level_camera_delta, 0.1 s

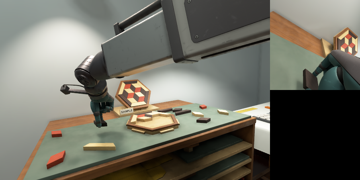R -145 179 522, -2 100 9, -3 -9 100, 12, tips 15 21 122, 15 65 123, 7 32 73, -8 28 67, -17 30 58. Base. Camera 1077, -1 13 99, 100 6 0

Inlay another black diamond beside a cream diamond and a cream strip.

R549501520502523498488t502514497i502489498m500500497r500500497l500500500 B500500500
